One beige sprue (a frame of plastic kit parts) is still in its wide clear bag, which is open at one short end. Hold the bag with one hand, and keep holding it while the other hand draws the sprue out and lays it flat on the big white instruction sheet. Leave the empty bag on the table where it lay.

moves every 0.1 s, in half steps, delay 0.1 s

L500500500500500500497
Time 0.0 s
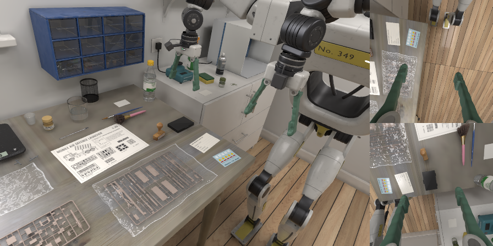C533 R510605483500600500427500568124e519502550 L572590398500600500573500432124e625493352

L498502502502498500500
R500500500 L494506503502492502491e502498498
L490514505504484502500
L483520509508476505492
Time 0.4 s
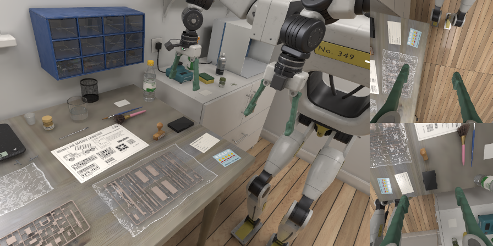C533 R510605483500600500427500568124e519503550 L571591399499600501576501435115e625493352

L479524512511470507500
L477528514511468507491
L475528514511466507500
L475528514511466507491
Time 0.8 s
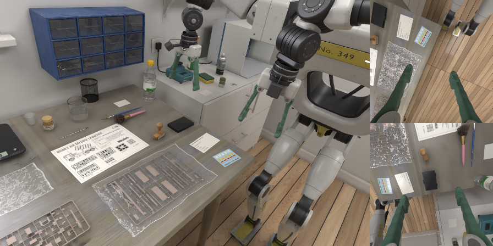C533 R510605483500600500427500568124e519502550 L567596402494600508588509454099e624499348

L475528514511466509500
L475530514511466509492
L475528514511466509500
L477528512511466507491
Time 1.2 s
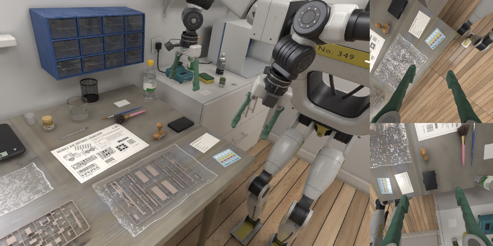C533 R510605483500600500427500568124e519502550 L561602405486598514596517479083e623507344

L477528512511466507500
L475528514511466509491
L475528514511466509500
L475528512511466507492
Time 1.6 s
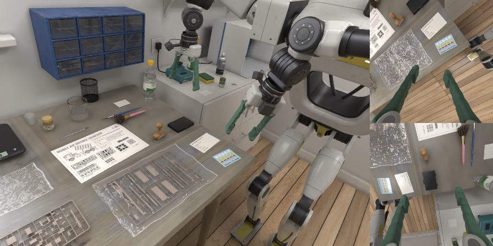C533 R510605483500600500427500568124e519502550 L556609407476596517597523506067e622516342

L473530514511466507500
L471536516514468505492
L464546519516470503500
L456556522518470500492
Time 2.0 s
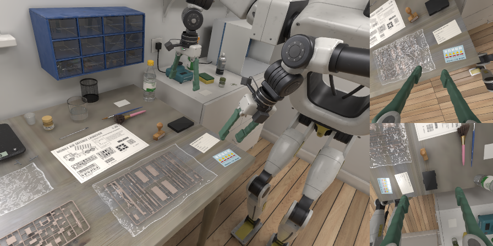C533 R510605483500600500427500568124e519502550 L550616410469593519592525532052e620525341

L452564526522472498500
L447568528522472498492e491600515
L448568526522472498500e494610520
L447568528524474498493e500608524
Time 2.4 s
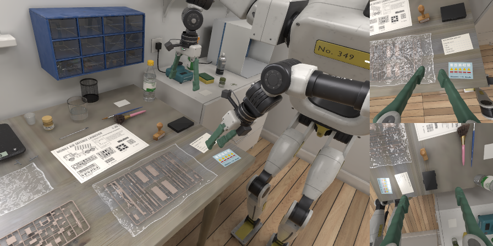C533 R510605483500600500427500568124e519502550 L539630416466590526583516554036e617542344

L450566526522474498500e501598530
L454564526520476498500
L460552521518480498500
L471534514512486499500
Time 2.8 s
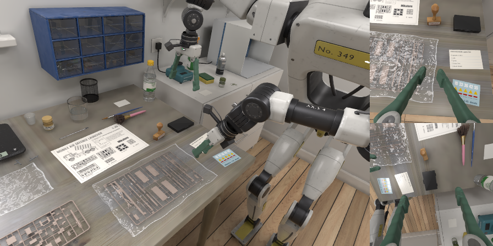C533 R510605483500600500427500568124e519503550 L529644421463586534572503570030e616562351

L485518507506492501500
L496506504502496502497
hold
hold
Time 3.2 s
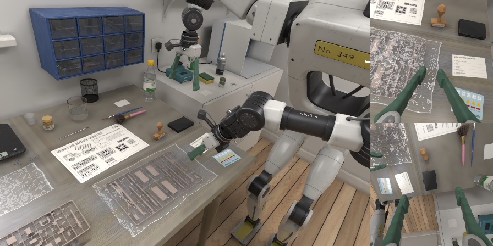C533 R510605483500600500427500568124e519503550 L526647423461585536568500574030e616566355

hold
hold
L492512503e501516514
L485526507e498530528
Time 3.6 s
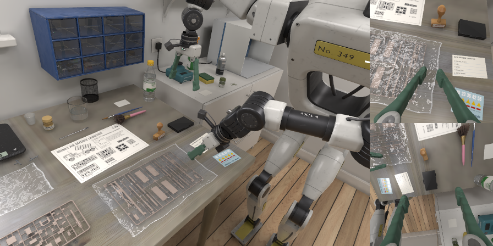C533 R510605483500600500427500568124e519503550 L526647423461585536568500574027e616566354

L483534513e495528532
L483532511e495526532
L487524507e500522524
L496518504e503520514
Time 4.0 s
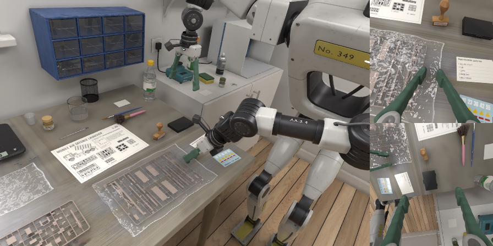C533 R510605483500600500427500568124e519502550 L522654425461585536568500573027e615572361

L498514500
L500514500
hold
hold
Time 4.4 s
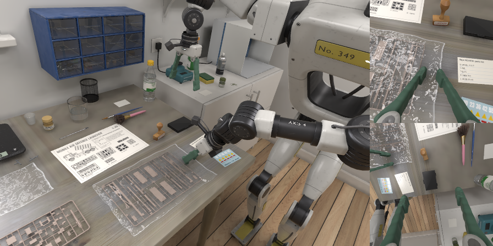C533 R510604483500600500427500568124e519502550 L522655425461585536568500573027e616574363

hold
hold
hold
hold
hold
hold
hold
hold
hold
hold
hold
hold
hold
L500512500
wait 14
L500510500
hold
hold
hold
hold
hold
hold
hold
L500510500500500498490
L500510500500500498490
L500510500500500500490
L502510502500502500490
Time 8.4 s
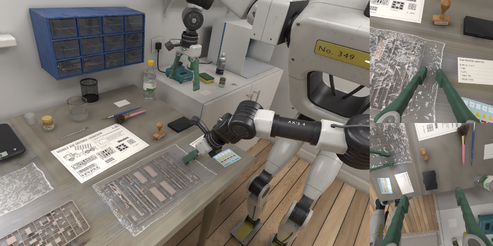C533 R510604483500600500427500568124e519503550 L521655425461585536568500574021e615574363

L502508500500500500492
L502508500500500498492
hold
L500506498500500500495
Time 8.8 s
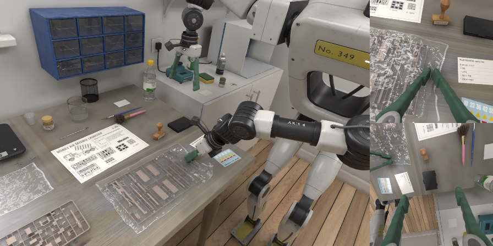C533 R510604483500600500427500568124e519503550 L521655425461585536568500573005e615574363

hold
L502506500
hold
hold
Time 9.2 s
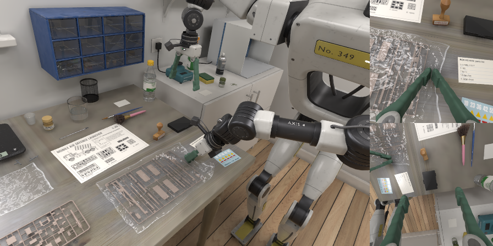C533 R510604483500600500427500568124e519502550 L521656425461585536568500573001e616575363

hold
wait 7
R498502500
R496502500498500500500
R494502497498502502500
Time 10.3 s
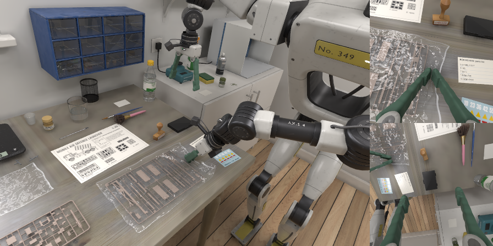C533 R510605483500600500427500568124e519503550 L521656425461585536568500573001e616575363

R492502497496502502500
R490504497496502502500
R488506495494504501500
R487506493494504501500
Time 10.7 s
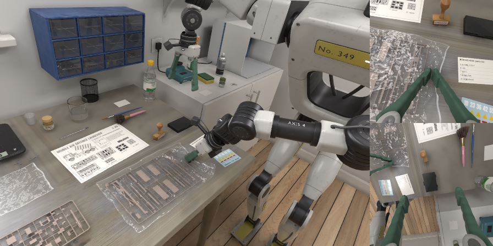C533 R509605483499600497428501569124e520505552 L521656425461585536568500573001e616575363

R485508493494504501500
R485508491494504501500e497528510
R485510489492504503500e499534514
R481510488492504503500e499536514
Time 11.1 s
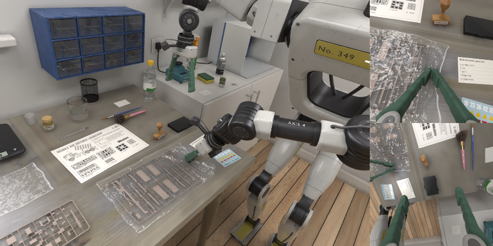C533 R506607481498600493430504571124e520510555 L521656425461585536568500573001e616575363

R481512486492504503500e497538510
R481512482490504503500e499540510
R480512480490504503500e497542508
R480514476490504503500e495544508
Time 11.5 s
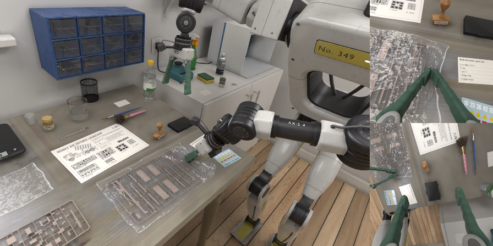C533 R502609478496599486432507573124e519518558 L521656425461585536568500573001e616575363

R480516474490502503500e494546501
R483516468490500503500e490550495
R481516464492500503500e486548495
R481516460492500503500e487548489 Le500506500
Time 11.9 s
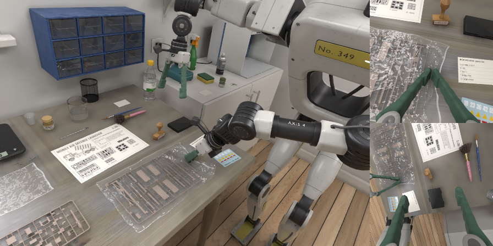C533 R498612472494597478433512573124e518528558 L521656425461585536568500573001e616574363

R483516458492500503500e485550487
R480510454490498505500e483546483
R484512448492496505500e482542478
R485512445492496505500e480542470
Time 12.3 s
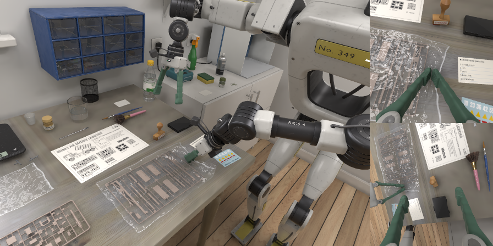C533 R494615463492596472432515572124e515539555 L521656425461585536568500573001e616574363

R483508434491494507500e475538460
R486508433494494505500e474536456
R487506435494494505500e476532454
R488506433494494503500e476530452
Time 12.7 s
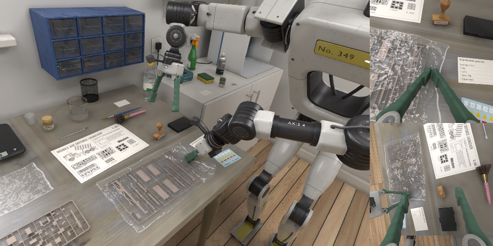C533 R491617450490593466429517568124e510547547 L521656425461585536568500573001e616575363

R490506429494496503500e475522444
R490506425496496504500e475518444
R492506423496496502500e475514438
R494508423e476510434
